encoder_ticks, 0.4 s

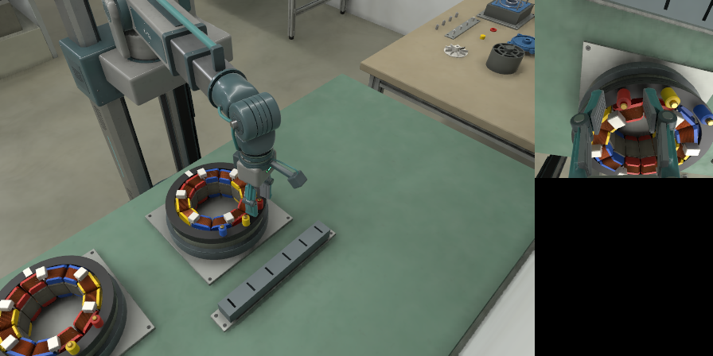R joints 12 92 71 71 0 -92 -27, 638 -125 100, 0 0 -100, 27 -96 0, 45. Torso joints 658. Base. Camera 1066 -492 767, -51 47 -73, 69 73 -1
2184,3093,71,71,2049,1004,1737,45,658,0,0,2048

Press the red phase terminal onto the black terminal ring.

2184,3159,79,79,2049,937,1737,45,658,0,0,2048
